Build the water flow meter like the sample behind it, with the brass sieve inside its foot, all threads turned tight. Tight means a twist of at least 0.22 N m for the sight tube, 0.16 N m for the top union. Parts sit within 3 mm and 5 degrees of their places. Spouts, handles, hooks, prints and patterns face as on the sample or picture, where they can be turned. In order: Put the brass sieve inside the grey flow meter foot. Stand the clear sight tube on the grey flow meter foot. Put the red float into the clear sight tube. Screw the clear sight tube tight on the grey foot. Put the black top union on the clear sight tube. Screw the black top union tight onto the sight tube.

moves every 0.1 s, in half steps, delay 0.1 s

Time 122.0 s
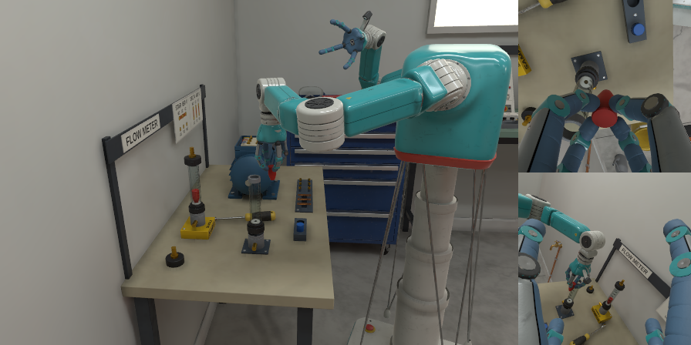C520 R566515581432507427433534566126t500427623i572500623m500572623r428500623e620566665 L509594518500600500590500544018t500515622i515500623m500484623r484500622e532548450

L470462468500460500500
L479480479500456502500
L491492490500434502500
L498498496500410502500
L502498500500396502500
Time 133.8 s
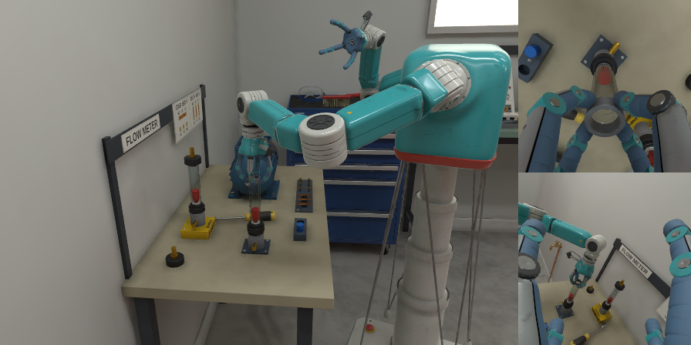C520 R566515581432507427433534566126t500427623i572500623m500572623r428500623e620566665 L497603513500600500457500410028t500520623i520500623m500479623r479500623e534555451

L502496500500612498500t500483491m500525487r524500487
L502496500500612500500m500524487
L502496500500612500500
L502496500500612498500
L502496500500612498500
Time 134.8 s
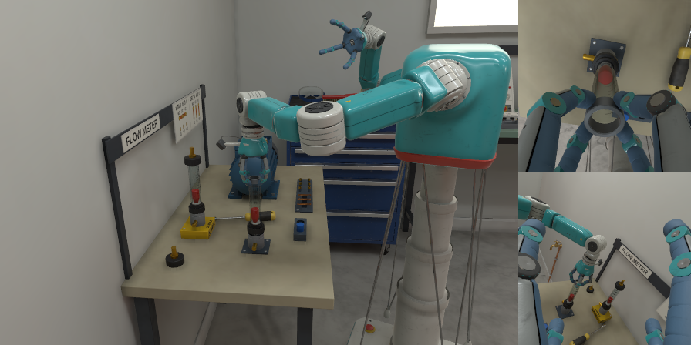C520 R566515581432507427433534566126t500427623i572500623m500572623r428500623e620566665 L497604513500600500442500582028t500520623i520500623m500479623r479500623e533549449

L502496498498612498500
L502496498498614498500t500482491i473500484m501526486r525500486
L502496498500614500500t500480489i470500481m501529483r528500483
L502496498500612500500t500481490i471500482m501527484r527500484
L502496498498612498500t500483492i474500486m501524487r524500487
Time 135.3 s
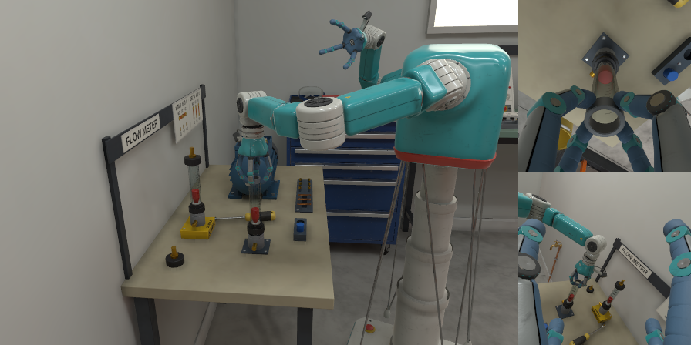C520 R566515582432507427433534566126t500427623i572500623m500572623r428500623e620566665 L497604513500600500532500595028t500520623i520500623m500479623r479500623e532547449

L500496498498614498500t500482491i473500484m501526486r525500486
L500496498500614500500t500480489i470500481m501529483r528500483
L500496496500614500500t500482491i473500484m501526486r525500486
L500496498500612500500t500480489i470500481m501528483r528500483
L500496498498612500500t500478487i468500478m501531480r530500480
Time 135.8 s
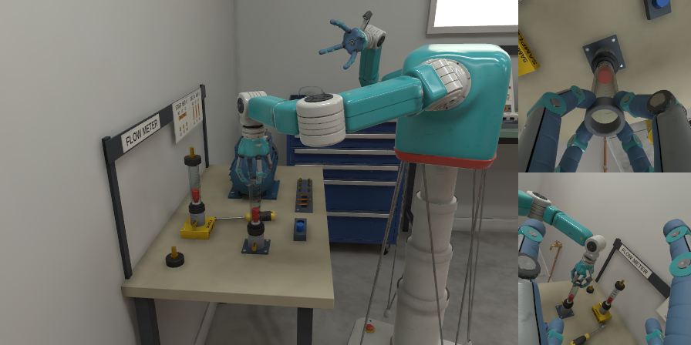C520 R566515581432507427433534566126t500427623i572500623m500572623r428500623e620566665 L497604513500600500598500520028t500520623i520500623m500479623r479500623e532545449

L500496498498610500500t500477487i466500477m501532479r532500479
L500496498500596500500m501533479
L500494498500578500500t500482490i473500484m501526485r526500485
L500494498500548500500t500494497i490500496m500510496r509500496
L500496498500520500500t500501500i501500500m500499500r499500500
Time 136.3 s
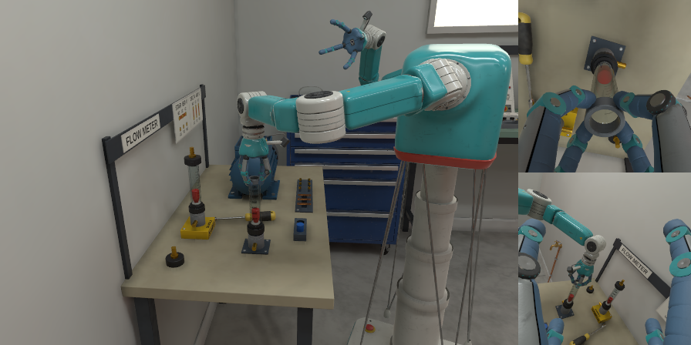C520 R566515581432507427433534566126t500427623i572500623m500572623r428500623e620566665 L497604513500600500573500432028t500520622i520500623m500479623r479500623e532543449

Lt500502500i502500500m500498500r498500500
L500496498t500503500i502500500m500497500r497500500
Lt500504500i503500500m500497500r496500500
Lt500505500i506500499m500495500r495500500
Li506500499m500496500
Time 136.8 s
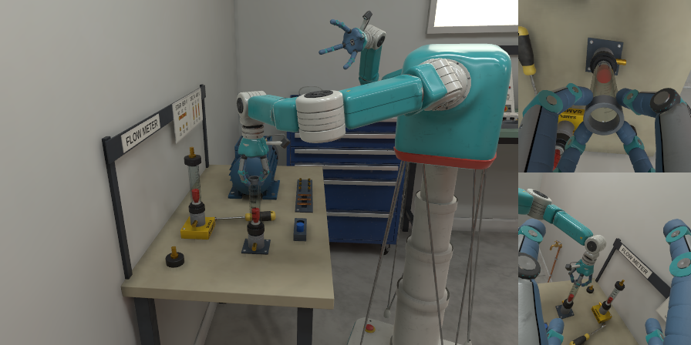C520 R566515581432507427433534566126t500427623i572500623m500572623r428500623e620566665 L497604513500600500570500429037t500525623i525500624m500475623r475500623e532543449

Li504500499
L502498500500496500500t500501500i501500500
L502498500500470500500
L502496500500440500500
L502496500500412502500
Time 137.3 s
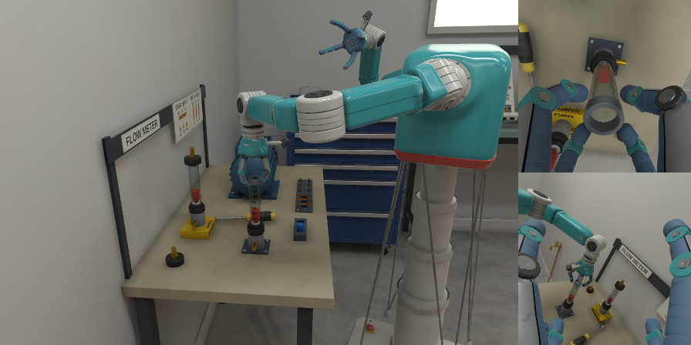C520 R566515581432507427433534566126t500427623i572500623m500572623r428500623e620566665 L497604513500600500580500440043t500528623i529500623m500472623r472500623e532543449

L502498500500396502500
L502498500500390502500
L500498498500388502500
L502498498502388502500
L502496500502386500500
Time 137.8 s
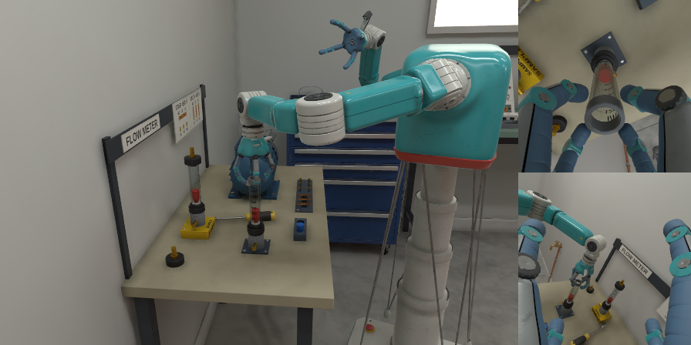C520 R566515581432507427433534566126t500427623i572500623m500572623r428500623e620566665 L497604513500600499598500522043t500528623i529500623m500471623r472500623e532545449

L502496500502386500500
L502498500500386502500
L502498500500386502500e502516502
L502498500500388502500
L500498498500388502500
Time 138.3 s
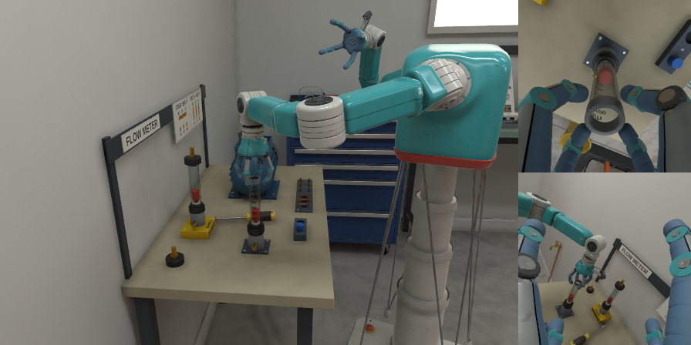C520 R566515581432507427433534566126t500427623i572500623m500572623r428500623e620566665 L497604513500600500530500595043t500528623i529500623m500471623r472500623e532547449

L502498498500386502500
L502496500502388502500
L502496500502388502500
L502498498500388500500
L502498498500386500500
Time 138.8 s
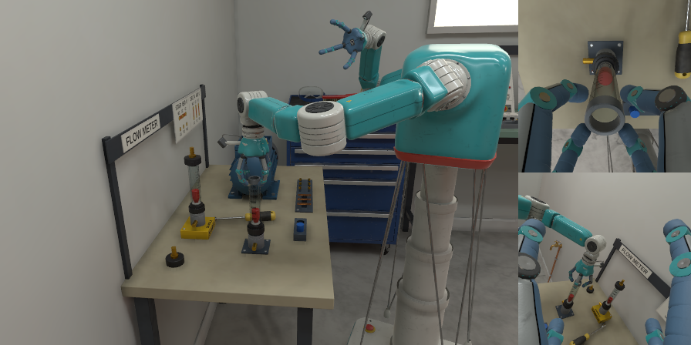C520 R566515581432507427433534566126t500427623i572500623m500572623r428500623e620566665 L497604513500600500425500566043t500528623i529500623m500471623r472500623e533550450

L502498500500388502500
L502496500500388502500
L502498500500388502500
L500498498500388502500
L500498498500388502500
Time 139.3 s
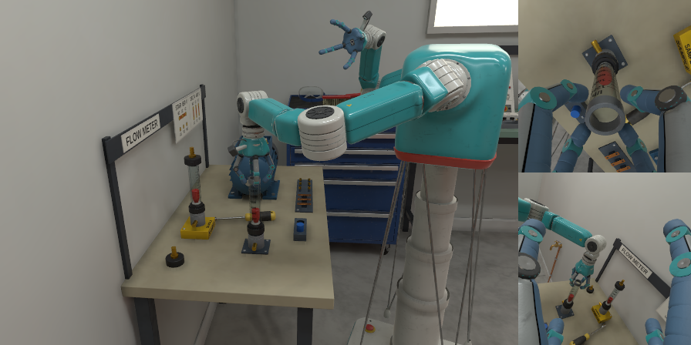C520 R566515581432507427433534566126t500427623i572500623m500572623r428500623e620566665 L497604513500600500402500479043t500528623i529500623m500471623r472500623e533552450

L502498500502386500500
L502498500502386500500e504520504
L502498498500390502500t500497500i496500500m500504500r504500500
L502496500500404502500t500492500i492500500m500508500r508500500
L502496500500424500500t500492498i488500496m500512496r512500496
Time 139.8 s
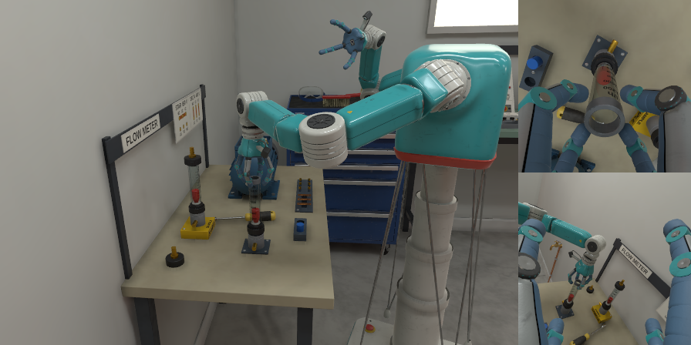C520 R566515581432507427433534566126t500427623i572500623m500572623r428500623e620566665 L497604513500600500469500405042t500528623i528500623m500472623r472500623e534557451

L502498500500454500500t500498500i498500500m500503500r502500500
L502498498500488500500t500497499i496500499m500505498r505500498
L502496498500526500500t500485494i479500491m500521490r521500490
L502498498500560500500t500474485i465500477m500536476r536500476
L500498500500588500500t500471481i462500470m500540469r540500469
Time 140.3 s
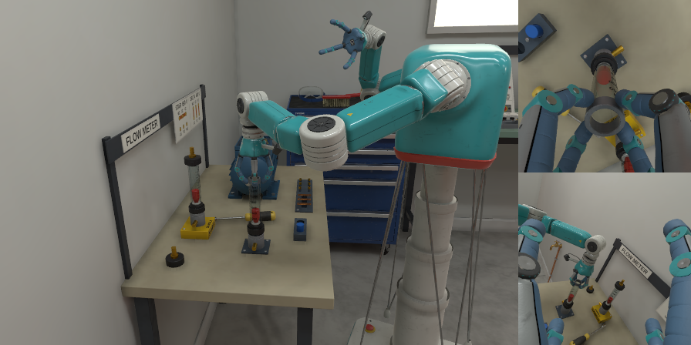C520 R566515581432507427433534566126t500427623i572500623m500572623r428500623e620566665 L497604513500600500490500400029t500521622i521500622m500478622r478500622e534557451

L502496500500604500500t500472481i463500471m500539470r539500470
L502496500500610498500r538500471
L502496500500614498500
L502496500500614500500t500473482
L502496500500612500500
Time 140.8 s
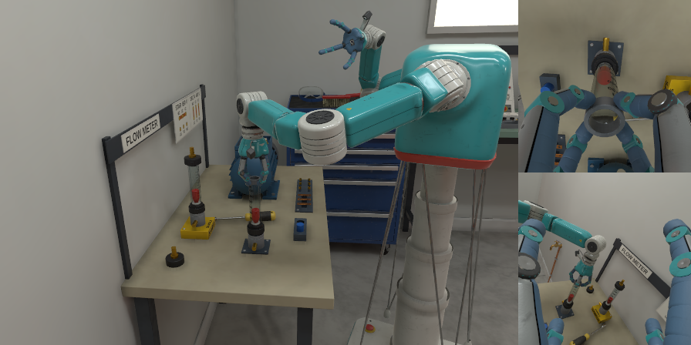C520 R566515581432507427433534566126t500427623i572500623m500572623r428500623e620566665 L497604513500600500412500452028t500520622i520500622m500479622r479500622e533553450

L502496500500612498500
L502496500498614498500
L502496498500614500500
L502496498500612500500
L502496498500612500500
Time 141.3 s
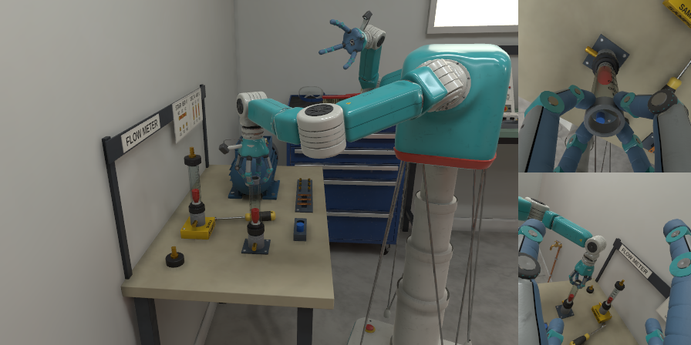C520 R566515581432507427433534566126t500427623i572500623m500572623r428500623e620566665 L497604513500600500410500543028t500520622i520500622m500479622r479500622e533551450

L502496498500614498500
L502496498498614498500
L502496498498612500500
L502496498500612500500
L502496498500614498500
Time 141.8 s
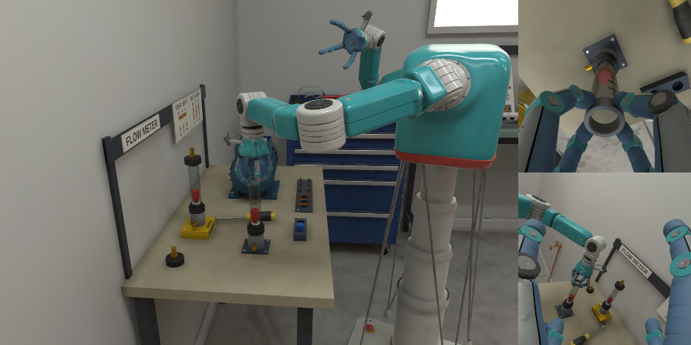C520 R566515582432507427433534566126t500427623i572500623m500572623r428500623e620566665 L497604513500600500491500600028t500520622i520500622m500479622r479500622e532548449

L502496498500614498500
L500496498498614500500
L500496498498612500500
L500496498500612500500
L500496498500612498500
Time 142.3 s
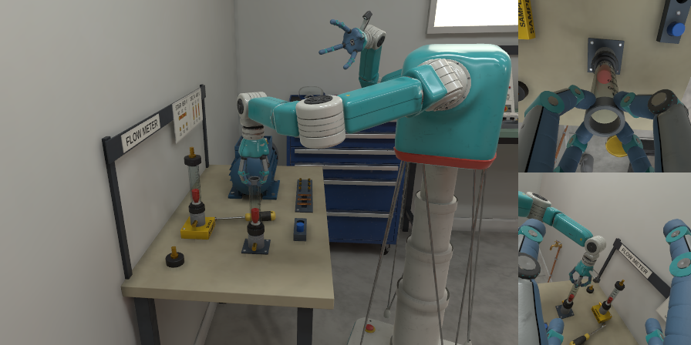C520 R566515582432507427433534566126t500427623i572500623m500572623r428500623e620566665 L497604513500600500587500549028t500520622i520500622m500479622r479500622e532545449

L500496498500612500500
L500496498500614500500
L500496498500612500500
L500496498498596500500
L500496498498576500500t500479488i470500481m500531480r531500481
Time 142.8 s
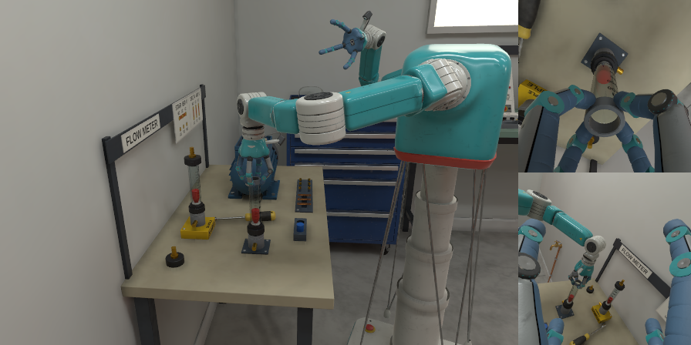C520 R566515581432507427433534566126t500427623i572500623m500572623r428500623e620566665 L497604513500600500591500459028t500520622i520500622m500479622r479500622e532544449

L500496498500546500500t500492497i488500495m500512495r512500495
L500496498500520500500t500501500i501500500m500499500r499500500
Lt500502500i502500500m500498500r498500500
Lt500503500i502500500m500498500r497500500
Lt500503500i502500500m500497500r497500500
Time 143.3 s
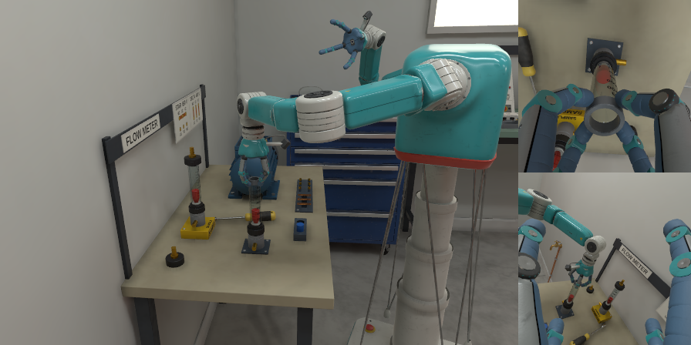C520 R566515581432507427433534566126t500427623i572500623m500572623r428500623e620566665 L497604513500600500569500428033t500523622i523500622m500476623r477500622e532543449

hold
Li502500500
L502496500500494500500i501500500
L502496500500468500500t500501500i501500500m500499500r499500500
L502498500502436502500t500502500i502500500m500498500r498500500
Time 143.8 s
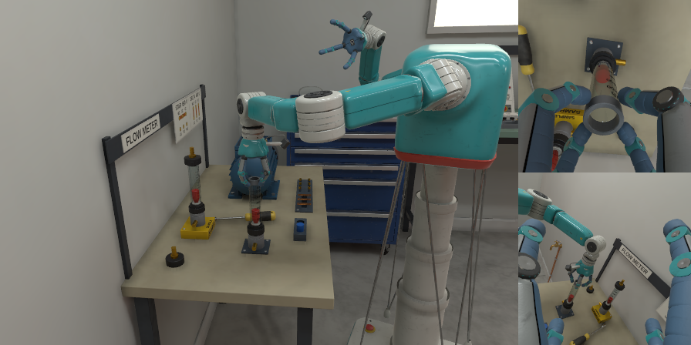C520 R566515581432507427433534566126t500427623i572500623m500572623r428500623e620566665 L497604513500600500576500435039t500526622i526500623m500474623r474500623e532543449

L502498500502408502500
L502496500500394500500t500502500i502500500r498500500
L502498500500390500500t500501501
L502498500500388502500t500501501
L502498498500386502500m500499500
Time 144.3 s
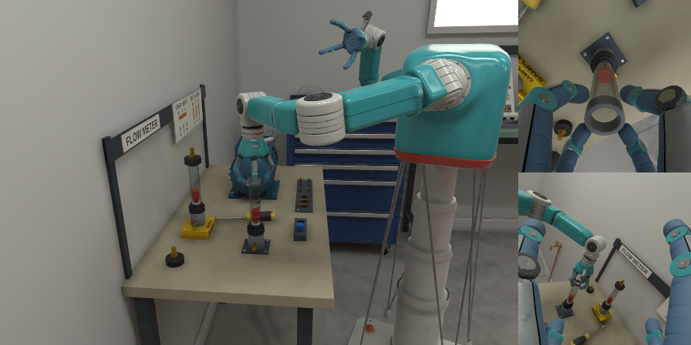C520 R566515581432507427433534566126t500427623i572500623m500572623r428500623e620566665 L497604513500600500597500524043t500528623i528500623m500472623r472500623e532545449

L502496498502386502500
L502498500502388502500
L502498500500388502500
L500498500500386500500
L500496500500386502500e502516502
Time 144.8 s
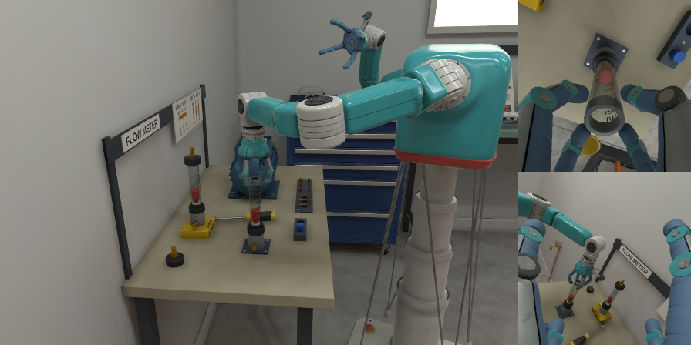C520 R566515581432507427433534566126t500427623i572500623m500572623r428500623e620566665 L497604513500600500528500596044t500528623i528500623m500471623r472500623e532547449

L502496498500386502500
L502498498502388502500
L502498500502388502500
L502498500500388500500
L502498500500386500500
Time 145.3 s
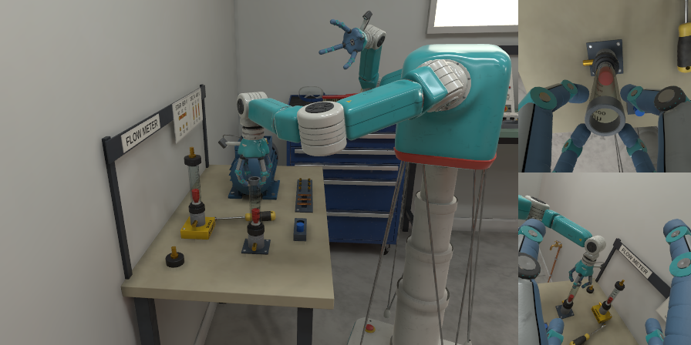C520 R566515581432507427433534566126t500427623i572500623m500572623r428500623e620566665 L497604513500600500431500573044t500528623i528500623m500471623r472500623e533550450

L500496498500386502500
L502496498500388502500
L502498500500388502500
L502498500500386502500
L502498500500388502500
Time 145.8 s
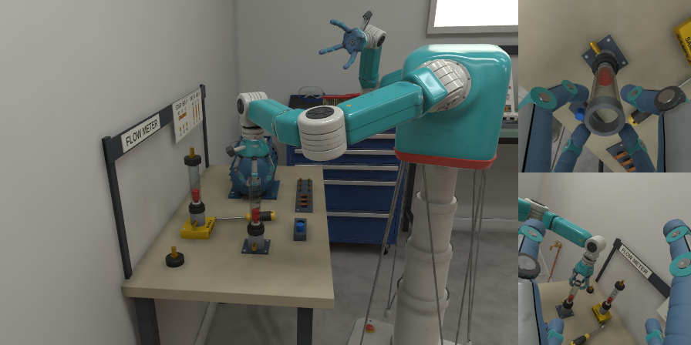C520 R566515581432507427433534566126t500427623i572500623m500572623r428500623e620566665 L497604513500600500401500487044t500528623i528500623m500471623r472500623e533552450

L502498500500388500500
L502498498500386500500
L502496498500386502500e506520502
L502496500500390502500t500495500i497500501m500503501r503500501
L502498500500400502500t500494500i490500501m500511501r510500501
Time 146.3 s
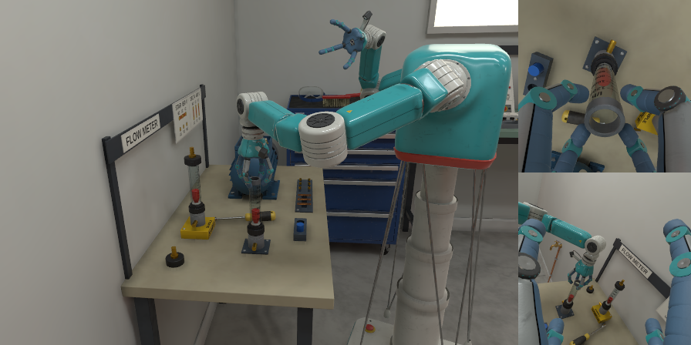C520 R566515581432507427433534566126t500427623i572500623m500572623r428500623e620566665 L497604513500600500471500404043t500527623i528500623m500472623r472500623e534557451

L500498498500418502500t500494500m500510500r510500500
L502498500500452500500t500494500i494500500m500507500r506500500
L502498500500486500500t500497499i495500498m500506498r505500498
L500498498500528500500t500489494i483500491m500518491r518500491
L500498498500564500500t500482490i474500484m500527484r527500484
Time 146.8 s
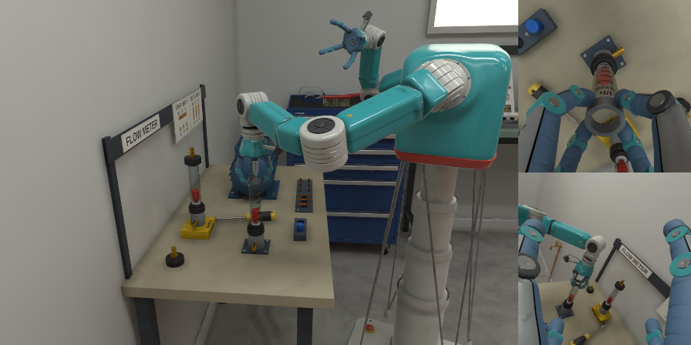C520 R566515581432507427433534566126t500427623i572500623m500572623r428500623e620566665 L497604513500600500506500400031t500522624i521500624m500478624r478500624e534559452

L500496498500590500500i474500484m500527483r527500484
L502496498500606498500t500480489i470500481m500531480r531500481
L500496498500612498500t500478487i467500478m500534477r534500478
L500494500500612498500t500477486i467500477m500534476r535500476
L502494500500614500500i466500476m500535476
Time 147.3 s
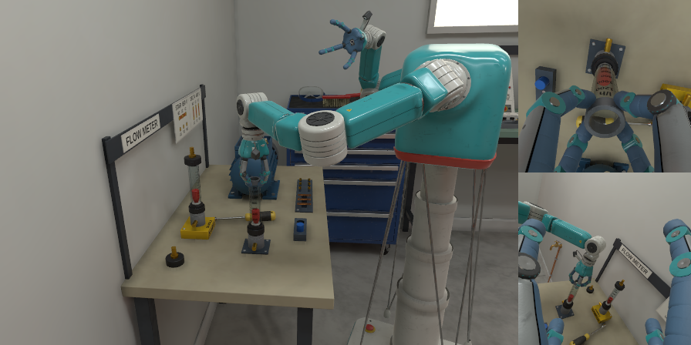C520 R566515581432507427433534566126t500427623i572500623m500572623r428500623e620566665 L497605513501600500426500433028t500520622i520500623m500479623r479500623e534555451

L502494500500612500500t500477486m500535475
L502494500500614498500
L502494500500614498500t500476485i465500475m500536474r536500475
L502494498500614500500
L502494498500614500500
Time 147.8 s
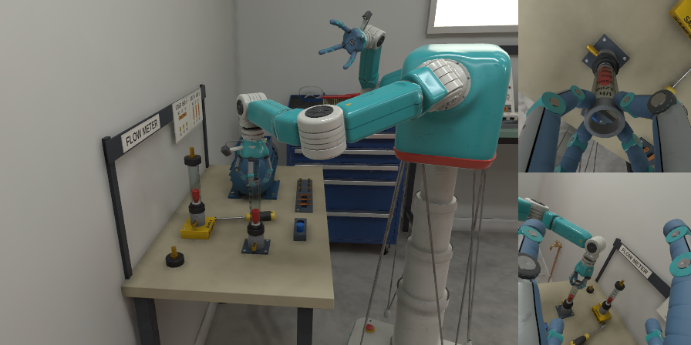C520 R566515581432507427433534566126t500427623i572500623m500572623r428500623e620566665 L497605513500600500405500531027t500520622i520500623m500479623r479500623e533552450

L502494500500612498500
L502494498500614498500
L502494498500614500500
L502494498498612500500
L502494498498612500500
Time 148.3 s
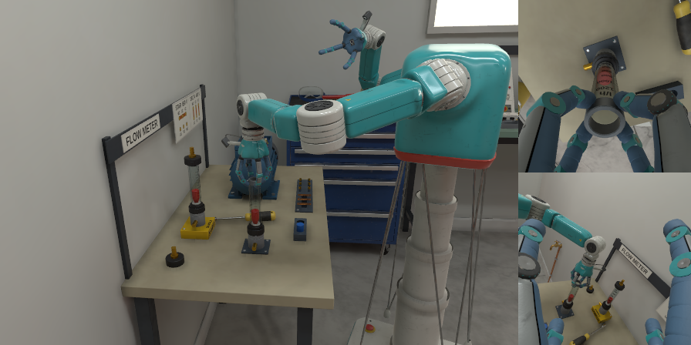C520 R566515582432507427433534566126t500427623i572500623m500572623r428500623e620566665 L497605513500600500478500598027t500520622i520500623m500479623r479500623e533549449

L502494498500614498500
L502494498500614498500
L502494498500614500500
L502494498500614500500
L500494498498614500500
